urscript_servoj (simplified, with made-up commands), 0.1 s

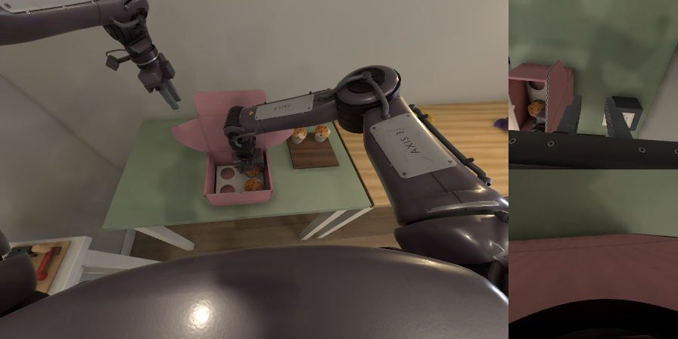R joints 93 5 -118 79 -68 -1 164, 510 -30 45, 12 -12 -99, 1 -99 12, 79. L joints 123 17 -138 58 -66 53 -140, 634 204 296, 0 -17 -99, 100 -1 0, 31. Torso joints 799. Base. Head -6 57. Camera 127 -6 646, 53 -5 -84, -10 -100 0
right: servoj([1.6154, 0.0877, -2.0639, 1.3781, -1.1783, -0.0164, 2.8603])
right: rq_move(71)
left: servoj([2.1389, 0.2970, -2.4135, 1.0193, -1.1532, 0.9288, -2.4397])
left: rq_move(183)
set_torso([0.799])
set_base([0.000, 0.000, 0.0000])
set_head([-0.0979, 1.0004])

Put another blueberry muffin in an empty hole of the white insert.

set_base([0.000, 0.000, 0.0002])
